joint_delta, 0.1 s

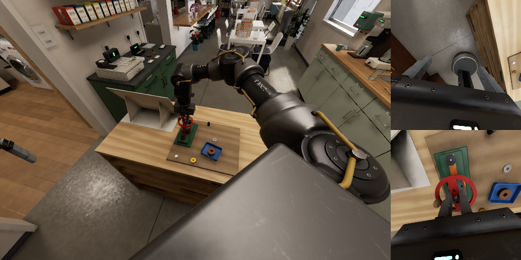R joints 93 29 -115 72 -69 10 2, 608 -313 149, 0 0 -100, -75 -66 0, 18. L joints 119 36 -113 94 -83 23 144, 549 315 360, 0 0 -100, 0 -100 0, 110. Torso joints 870. Head -35 49. Camera 115 -44 712, 54 -37 -76, -57 -82 0

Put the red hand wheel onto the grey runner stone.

R493500500501506490502482 L500501500501500500500500
